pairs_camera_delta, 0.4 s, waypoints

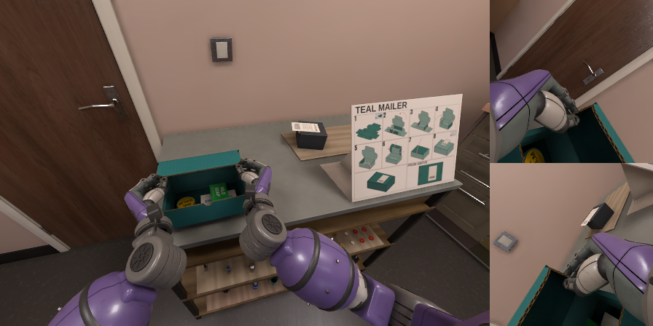R -12 5 508, -64 -40 66, 77 -36 53, 0, tips 15 40 123, 22 54 125, 4 56 126, -12 56 121. L -215 40 465, 16 -55 82, 99 6 -15, 0, tips 16 -40 123, 21 -54 125, 4 -56 126, -12 -56 121. Base. Head -14 40. Camera 1313, 0 -77 -64

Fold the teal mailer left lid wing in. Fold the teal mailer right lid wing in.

R: position x=+0 y=+34 z=+22 rotation rx=+7.4 ry=+1.9 rz=-1.8 grip=-1 thumb thumb_x=+2 thumb_y=+18 thumb_z=-8 index index_x=-2 index_y=-12 index_z=-5 middle middle_x=+0 middle_y=-9 middle_z=-4 ring ring_x=+0 ring_y=-2 ring_z=-1 | L: position x=+3 y=+34 z=+23 rotation rx=+5.1 ry=-4.5 rz=+4.4 thumb thumb_x=+2 thumb_y=-18 thumb_z=-8 index index_x=-1 index_y=+9 index_z=-3 middle middle_x=+1 middle_y=+11 middle_z=-5 ring ring_x=+0 ring_y=+3 ring_z=-1 | base forward=+0 left=+0 turn_left=+0.0
